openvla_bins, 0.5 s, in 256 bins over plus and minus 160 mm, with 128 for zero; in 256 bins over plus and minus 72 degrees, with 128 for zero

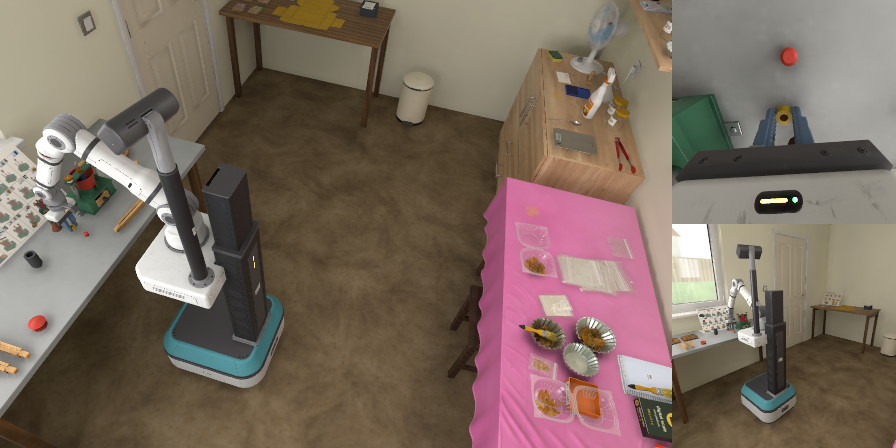R -1087 9 1748, -6 64 77, -27 73 -63, 21. Base. Camera 1441, 7 -64 -77

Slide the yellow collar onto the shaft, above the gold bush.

131 104 100 128 128 128 1 128 128 128
